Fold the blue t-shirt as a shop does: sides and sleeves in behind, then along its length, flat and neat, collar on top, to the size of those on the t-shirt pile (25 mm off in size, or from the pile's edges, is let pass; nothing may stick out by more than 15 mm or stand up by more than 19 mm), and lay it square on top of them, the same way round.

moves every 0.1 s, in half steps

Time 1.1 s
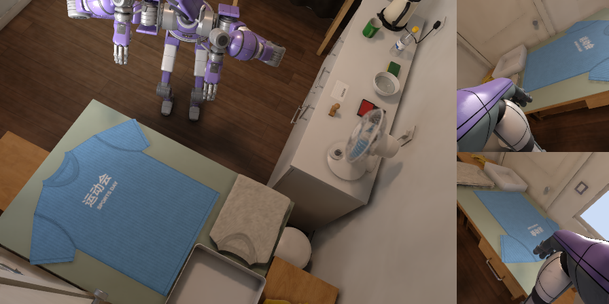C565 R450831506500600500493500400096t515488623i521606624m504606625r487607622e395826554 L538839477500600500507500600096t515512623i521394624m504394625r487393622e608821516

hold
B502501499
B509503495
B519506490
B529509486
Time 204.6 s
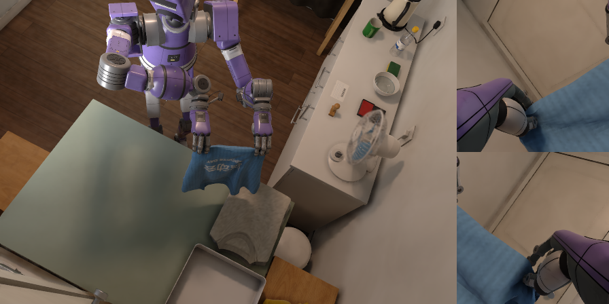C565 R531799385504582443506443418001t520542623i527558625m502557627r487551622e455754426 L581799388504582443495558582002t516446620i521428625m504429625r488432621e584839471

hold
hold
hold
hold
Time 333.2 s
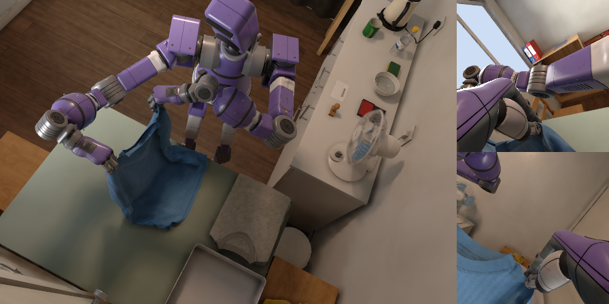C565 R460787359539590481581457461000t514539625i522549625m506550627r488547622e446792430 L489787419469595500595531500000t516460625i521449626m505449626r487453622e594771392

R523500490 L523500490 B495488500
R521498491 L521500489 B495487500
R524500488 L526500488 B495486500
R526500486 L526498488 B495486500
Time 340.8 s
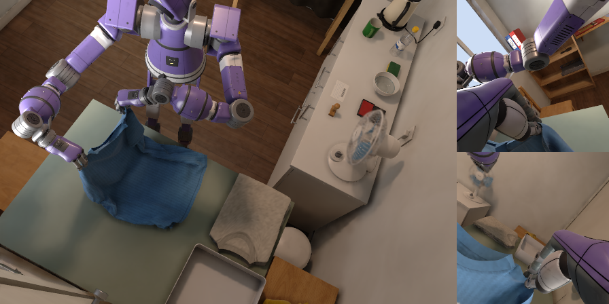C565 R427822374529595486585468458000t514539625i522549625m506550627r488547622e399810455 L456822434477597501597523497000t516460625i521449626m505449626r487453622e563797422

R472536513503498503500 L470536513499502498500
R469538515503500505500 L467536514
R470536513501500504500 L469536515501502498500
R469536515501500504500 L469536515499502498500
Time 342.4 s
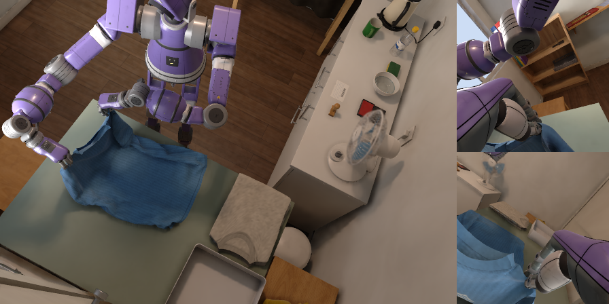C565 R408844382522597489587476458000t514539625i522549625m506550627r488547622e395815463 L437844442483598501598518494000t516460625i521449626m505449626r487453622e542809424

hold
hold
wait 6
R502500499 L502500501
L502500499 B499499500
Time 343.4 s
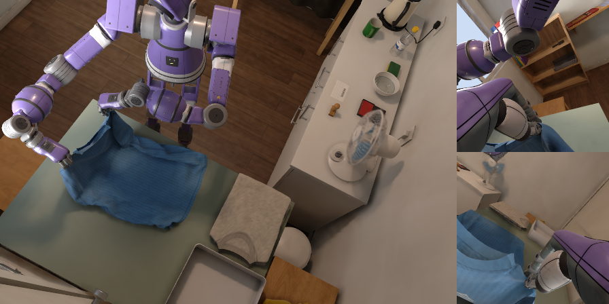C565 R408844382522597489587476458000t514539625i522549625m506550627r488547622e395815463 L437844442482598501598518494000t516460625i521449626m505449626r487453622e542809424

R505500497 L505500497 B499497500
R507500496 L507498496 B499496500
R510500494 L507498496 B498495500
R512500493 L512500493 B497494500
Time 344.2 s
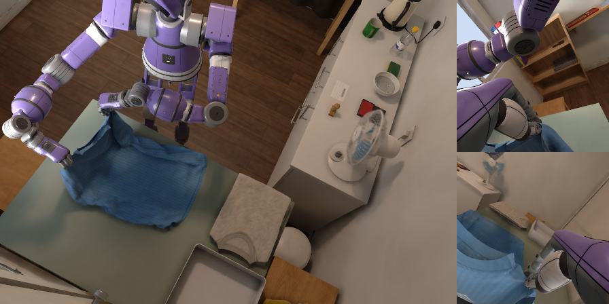C565 R409844382522597489587476458000t514539625i522549625m506550627r488547622e392816464 L438844442482598501598518494000t516460625i521449626m505449626r487453622e543809426

R521500489 L521500489 B495489500
R521500489 L523500490 B495489500
R524500488 L524500488 B495488500
R524498486 L524500486e526490496 B495487500
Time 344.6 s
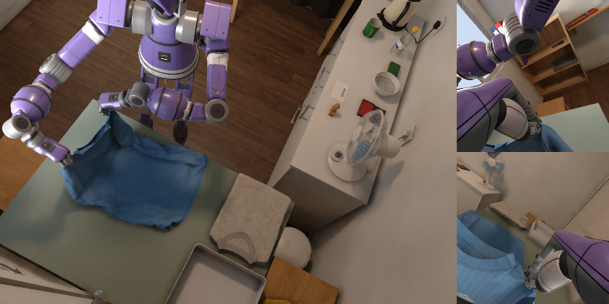C565 R409844382522597489587476458000t514539625i522549625m506550627r488547622e390816465 L438844442482598501598518494000t516460625i521449626m505449626r487453622e543809428

R527500484 L527500484e528488497 B494486500
R527500484 L529500485 B494485499
R528498487 L528500487 B494485499
R531500485e509496488 L529500483 B493485500
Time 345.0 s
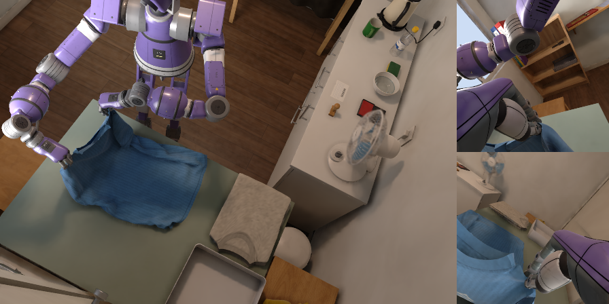C565 R409844382522597489587476457000t514539625i522549625m506550627r488547622e387817465 L438844442482598501598518493000t516460625i521449626m505449626r487453622e544807431

R529500483 L529500483 B493485500
R531498483 L531500483 B493484500
R531502483 L531500485 B493484499
R532502481 L532500481 B493483499
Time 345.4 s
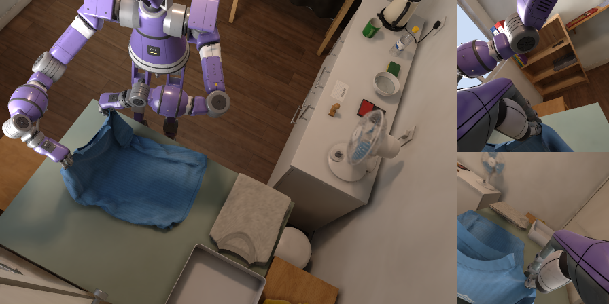C565 R409844382522597489587476457000t514539625i522549625m506550627r488547622e383816466 L438844442482598501598518493000t516460625i521449626m505449626r487453622e544806436

R531500483 L529500483 B493484499
R529498483 L529500483 B494484500
R532500481 L534500482 B493484500
R529500483 L531500483 B493484500
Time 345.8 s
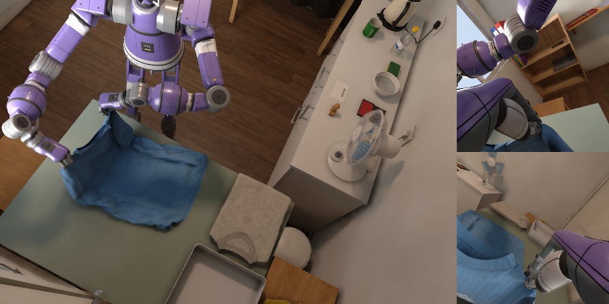C565 R409844382522597489587476457000t514539625i522549625m506550627r488547622e380816466 L438844442482598501598518493000t516460625i521449626m505449626r487453622e544805441

R531500485 L529500485 B493485500
R529498485 L529500485 B494485499
R529500483 L529500483 B494485499
R527500484 L527500484 B494486500
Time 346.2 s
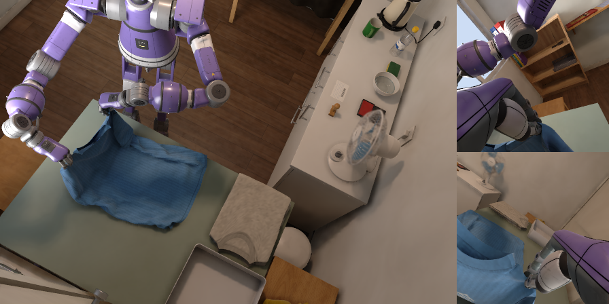C565 R408844383522597489587476457000t514539625i522549625m506550627r488547622e378815467 L438844442482598501598518493000t516460625i521449626m505449626r487453622e543804446

R526500486 L524500486 B494486500
R526500488 L526500488 B495487500
R522500487 L524500488 B495488499
R522500487 L522500487 B495489500
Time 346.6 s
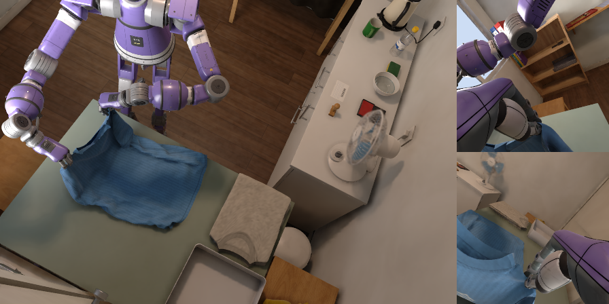C565 R408844383522597489587476457000t514539625i522549625m506550627r488547622e376815467 L438844442482598501598518493000t516460625i521449626m505449626r487453622e542803451

R521500489 L520500487 B495490500
R519500490 L519500490 B496490500
R517500490 L517500492 B497491499
R515500491 L515500491 B497492500
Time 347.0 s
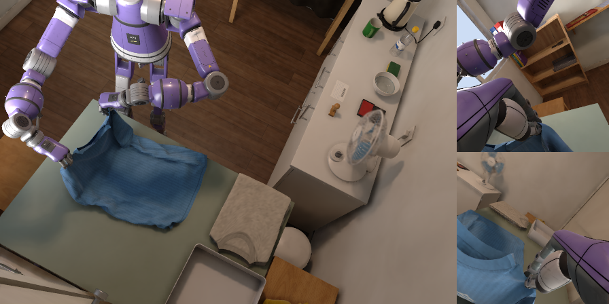C565 R408844383522597489587476457000t514539625i522549625m506550627r488547622e375814467 L438844443483598501598518493000t516460625i521449626m505449626r487453622e541803455

R512500493 L513500491e510492503 B497493500
R512498495 L512500495 B498495500
R509498496 L509500496 B498496500
R507500496 L507500496 B498497500
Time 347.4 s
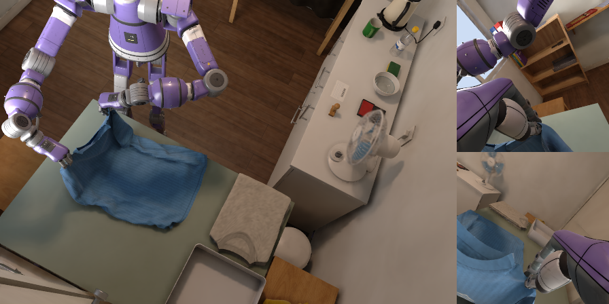C565 R408844383522597489587475457000t514539625i522549625m506550627r488547622e374813467 L438844442483598501598517493000t516460625i521449626m505449626r487453622e541802457

R503502497
B500499500
hold
hold
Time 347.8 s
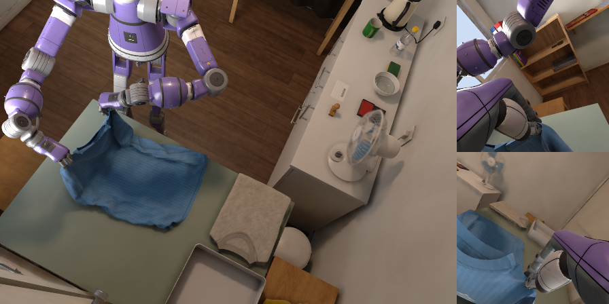C565 R408844383522597489587476457000t514539625i522549625m506550627r488547622e374813467 L438844442483598501598517493000t516460625i521449626m505449626r487453622e541802457

R500500500 L500500500
hold
hold
hold
hold
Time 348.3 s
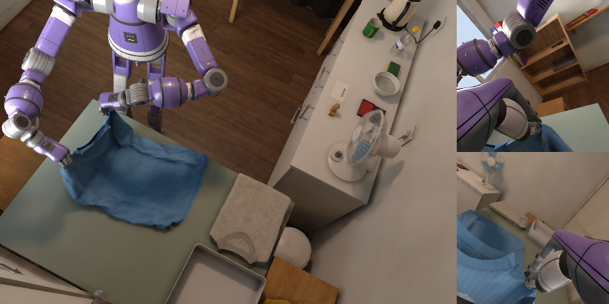C565 R408844383522597489587476457000t514539625i522549625m506550627r488547622e374813467 L438844442483598501598517493000t516460625i521449626m505449626r487453622e541802457

hold
R500498500
R500496500 L500498500
Re494510498 L500496500e502504494
R500496500e488520497 Le503510490
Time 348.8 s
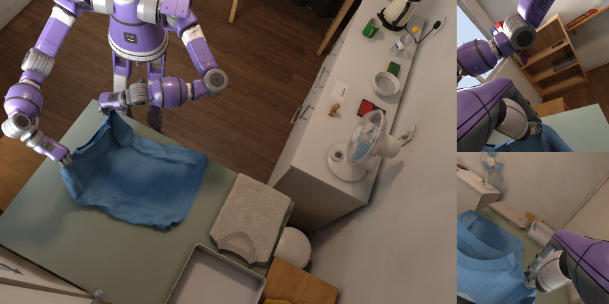C565 R408844383522597489587476457000t514539625i522549625m506550627r488547622e374814467 L438844442483598502598517493000t516460625i521449626m505449626r487453622e541802457

Re483530495 Le504516485
Re481532493 L501494498e505518483
Re482538491 L500496500e503524480
Re480538489 Le502526478
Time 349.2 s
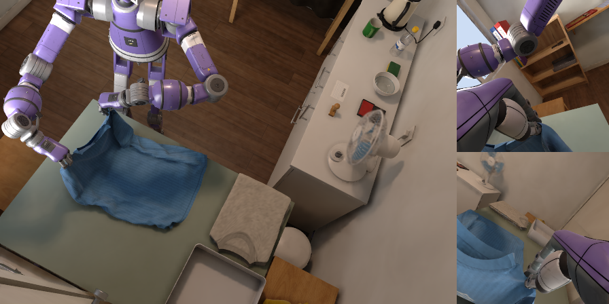C565 R408844383522597489587476457000t514539625i522549625m506550627r488547622e370821466 L438844442483598502598517493000t516460625i521449626m505449626r487453622e542807453

Re481540487 Le502528478
Re483542485 Le500532477
Re486540484 Le498532477
Re488538482 Le497532479
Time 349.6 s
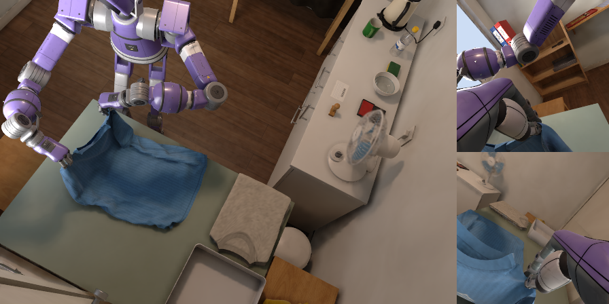C565 R408844383522597489587476457000t514539625i522549625m506550627r488547622e367829463 L438844442483598501598517493000t516460625i521449626m505449626r487453622e542813449

Re490536483 Le497530479
R500498500e492534483 L500500500e495528480
R500500500e494532484 Le494528482
Re494528484 Le494526484
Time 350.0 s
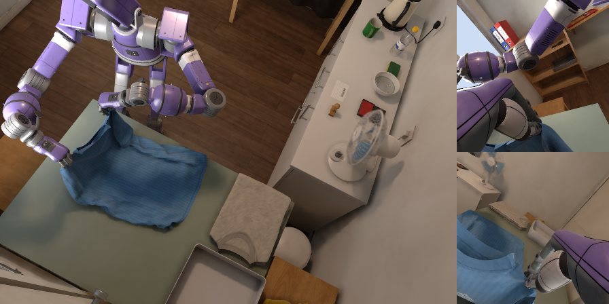C565 R408844383522597489587476457000t514539625i522549625m506550627r488547622e365837459 L438844442483598501598518493000t516460625i521449626m505449626r487453622e541819445

R500502500e495524486 Le493522486
Re497520489 L500500500e495518488
Re499516489 Le496516491
R500502500e500514492 L500502500e496514493
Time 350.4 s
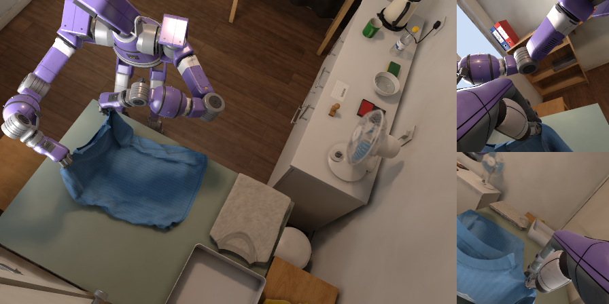C565 R408844383522597489587476457000t514539625i522549625m506550627r488547622e364841457 L438844442483598501598517493000t516460625i521449626m505449626r487453622e540824442

Re500508494 Le497508495
L500502500
hold
hold
hold
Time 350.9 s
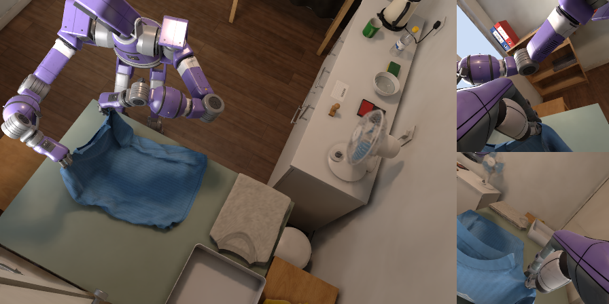C565 R408844383522597489587476457000t514539625i522549625m506550627r488547622e364842456 L438844442483598501598517493000t516460625i521449626m505449626r487453622e540825441

hold
hold
R488516505 L488516505501502498500
R477530510499500498500 L476530512499504496500
R470538513 L469536515500504494500
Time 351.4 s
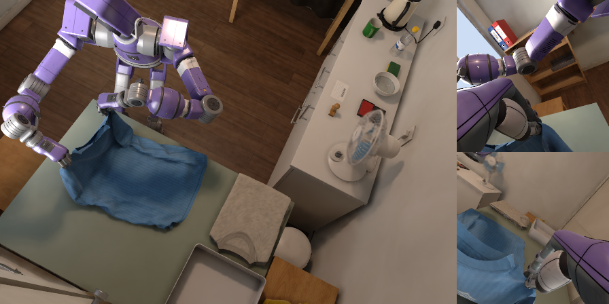C565 R406847384522597489587475457000t514539625i522549625m506550627r488547622e363844458 L436847443484599502598516492000t516460625i521449626m505449626r487453622e537826440

R472536513 L470534513500504494500
R474534512501498498500 L472534513500504494500
R472536513 L472536513498504493500
R472536513499500498500 L472534513498504493500
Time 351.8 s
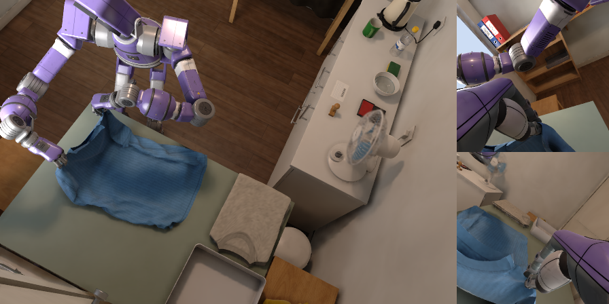C565 R401854386524596489587473458000t514539625i522549625m506550627r488547622e359849463 L430854446489599501599511489000t516459625i521449626m505449626r487453622e530828437

R472536513 L472536513500504494500
R472534511499500498500 L472534513499504496500
R472534511 L472534513499504496500
R472534513 L472534513500504494500
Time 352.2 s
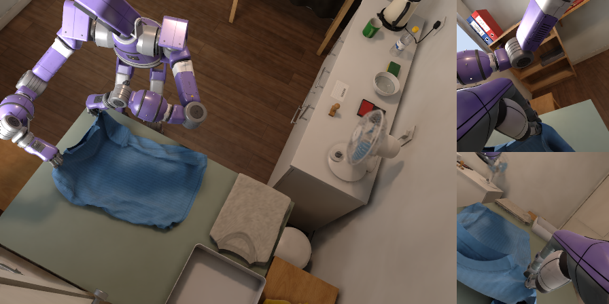C565 R395862389526596488586472458000t514539625i522549625m506550627r488547622e357853468 L424862449493600501599507486000t516459625i521449626m505449626r487453622e523831435

R472536513501498498500 L472534513500504494500
R472536513 L472534513500504494500
R472536513499500498500 L472536513500502494500
R472534513 L471536515497504495500
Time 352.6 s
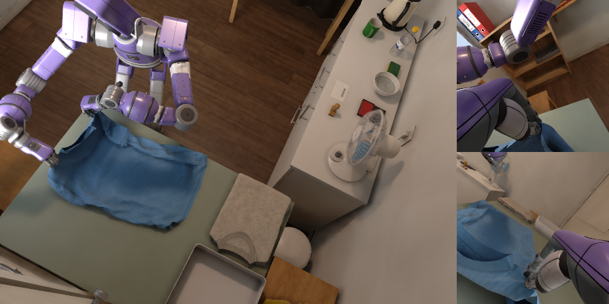C565 R389869392527595487586470459000t514539625i522549625m506550627r488547622e354856473 L418869452498600501599502483000t516459625i521449626m505449626r487453622e514834433

R472534511499500498500 L472534513497504495500e464508495
R472536513 L471536515498504493500e460506496
R472538513499500498500 L470538513498504493500e457510497
R472538513499500498500 L469536515498504493500
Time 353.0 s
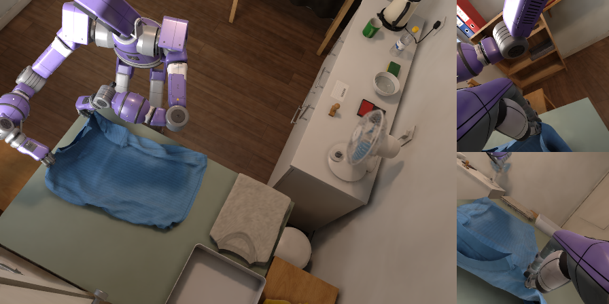C565 R383876394529595486585468459000t514539625i522549625m506550627r488547622e353859477 L412877455502600499598498480000t516459625i521449626m505449626r487453622e506836432

R472540513 L471536515498504493500
R469536515499500498500 L471538515498504491500
R469538515499500498500 L472538513500504492500
R470538513499500498500 L471538515500504494500
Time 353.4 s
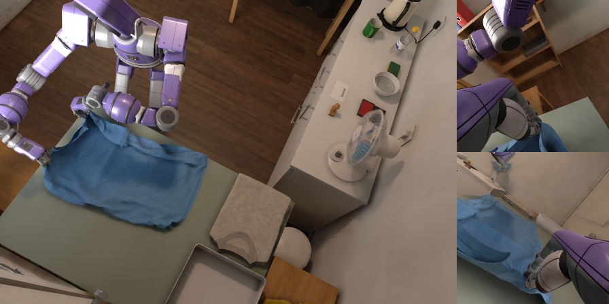C565 R377884397530594485585466459000t514539625i522549625m506550627r488547622e351862481 L406885458508600499597492477000t516459624i521449626m505449626r487453622e497839433

R472538513499500498500 L469536515498504493500
R472538513499500498500 L469538515496504493500
R472538513499500498500 L472538513498504493500
R472538513499500498500 L472538513498504493500
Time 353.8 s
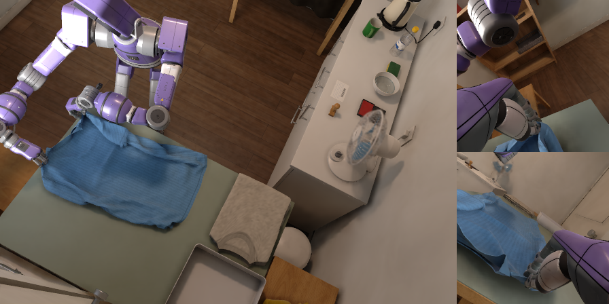C565 R371892400532593484584464459000t514539625i522549625m506550627r488547622e351863484 L400892461513599497596486474000t516459624i521448626m505449626r487453622e488842435

R474536514499500498500 L472534513498502493500
R481522510 L483522510499502496500e474516512
hold
R500500500 L500500500
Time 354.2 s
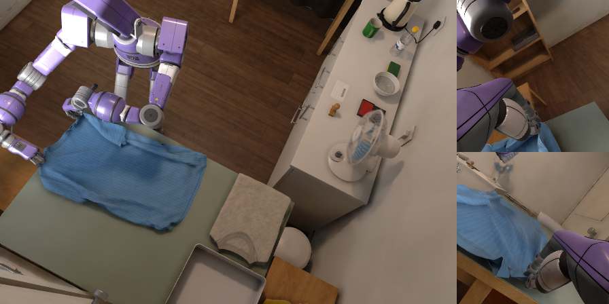C565 R367897402534593484584462460000t514539625i522549625m506550627r488547622e351864485 L396897462517598496595483473000t516459624i521448626m505449626r487453622e482845437

hold
hold
hold
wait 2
R493502502 L493502502499500498500
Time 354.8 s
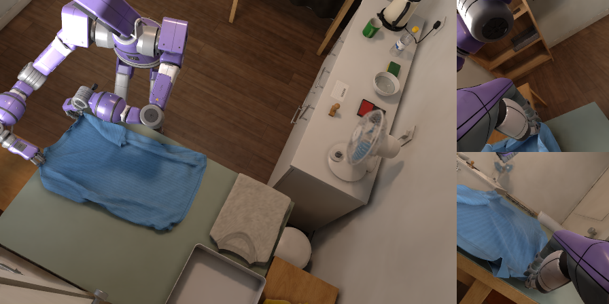C565 R367897402533593484584463460000t514539625i522549625m506550627r488547622e351864485 L396897462516599496595483473000t516459624i521448626m505449626r487453622e482845437

R486502505 L486502507
R483502508 L483504508499500496500
R483500508 L483504508
R483502508 L483504508499500498500
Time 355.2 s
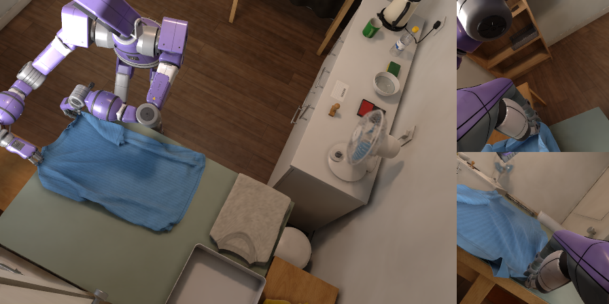C565 R364898403534593484584463460000t514539625i522549625m506550627r488547622e350863486 L393898464519598495594481473000t516459624i521448626m505449626r487453622e478845438

R484502506t505537481r500501500 L485502509499500498500t504466482i497523489m499510494
R488500505t504525489i498491496m499496496r499508501 L488500505t502478489i499513494m499502497r500492501
R493498504t502499498i499511501m498510499r499519501 L493498502t500505499i500492500m499485501r498480502
R495498503502500501500t501480500i500526501m499525499r499530502 L495496503t499524501i500477500m501480501r499473501
